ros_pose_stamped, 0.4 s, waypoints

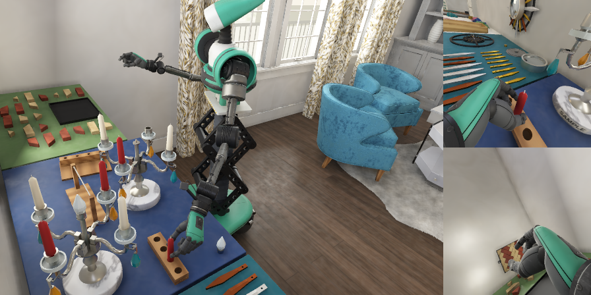R 497 -302 344, 81 57 -12, 53 -64 55, 14, tips 15 26 124, 15 68 126, 6 43 74, -10 40 66, -22 39 59. L 389 803 78, 70 6 -71, 9 -100 0, 18, tips 16 -24 125, 15 -70 126, 7 -43 74, -10 -41 66, -22 -39 59. Base. Camera 492 1474 891, -28 -80 -52, -96 28 9
right_pose: {position: {x: 0.4972, y: -0.3021, z: 0.3442}, orientation: {x: -0.616, y: -0.423, z: -0.665, w: 0.006}}
right_gripper: {position: 0.0144}
right_thumb: {thumb_x: 0.0152, thumb_y: 0.0262, thumb_z: 0.1244}
right_index: {index_x: 0.0154, index_y: 0.0680, index_z: 0.1256}
right_middle: {middle_x: 0.0060, middle_y: 0.0432, middle_z: 0.0741}
right_ring: {ring_x: -0.0097, ring_y: 0.0404, ring_z: 0.0657}
right_little: {little_x: -0.0216, little_y: 0.0387, little_z: 0.0591}
left_pose: {position: {x: 0.3886, y: 0.8029, z: 0.0783}, orientation: {x: -0.923, y: -0.041, z: -0.383, w: 0.017}}
left_gripper: {position: 0.0180}
left_thumb: {thumb_x: 0.0156, thumb_y: -0.0238, thumb_z: 0.1246}
left_index: {index_x: 0.0152, index_y: -0.0701, index_z: 0.1256}
left_middle: {middle_x: 0.0067, middle_y: -0.0435, middle_z: 0.0741}
left_ring: {ring_x: -0.0099, ring_y: -0.0407, ring_z: 0.0655}
left_little: {little_x: -0.0216, little_y: -0.0394, little_z: 0.0592}
base: {forward: 0.0000, left: 0.0000, turn_left: 0.000}

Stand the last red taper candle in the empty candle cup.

right_gripper: {position: 0.0146}
right_thumb: {thumb_x: 0.0151, thumb_y: 0.0266, thumb_z: 0.1244}
right_index: {index_x: 0.0144, index_y: 0.0668, index_z: 0.1255}
right_middle: {middle_x: 0.0057, middle_y: 0.0434, middle_z: 0.0745}
right_ring: {ring_x: -0.0098, ring_y: 0.0406, ring_z: 0.0657}
right_little: {little_x: -0.0215, little_y: 0.0395, little_z: 0.0589}
left_gripper: {position: 0.0051}
left_thumb: {thumb_x: 0.0147, thumb_y: -0.0325, thumb_z: 0.1246}
left_index: {index_x: 0.0153, index_y: -0.0602, index_z: 0.1257}
left_middle: {middle_x: 0.0066, middle_y: -0.0436, middle_z: 0.0743}
left_ring: {ring_x: -0.0099, ring_y: -0.0406, ring_z: 0.0651}
left_little: {little_x: -0.0213, little_y: -0.0393, little_z: 0.0590}
base: {forward: 0.0000, left: -0.0001, turn_left: 0.000}
